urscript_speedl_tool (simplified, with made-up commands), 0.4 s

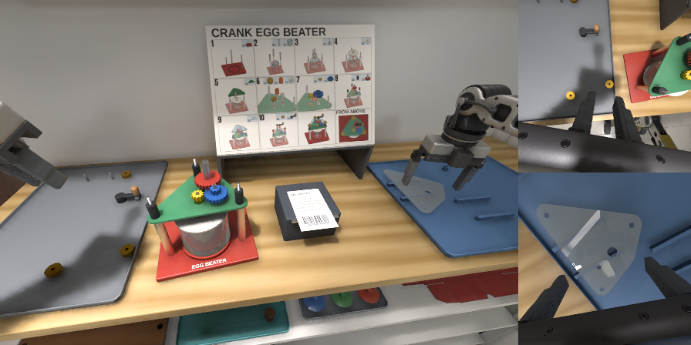R 440 357 431, 0 100 0, 98 0 -18, 110. L -305 193 244, 5 94 34, 99 0 -15, 26. Base. Camera 420, 0 60 80, 100 0 0

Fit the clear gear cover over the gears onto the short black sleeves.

right: speedl(in_tool([-0.002, 0.002, 0.078, 0.01, -0.01, -0.01]), a=5)
right: rq_move(0)
left: speedl(in_tool([0.000, 0.000, 0.000, 0.00, 0.00, 0.00]), a=5)
left: rq_move(196)
set_base([0.000, 0.000, 0.000])
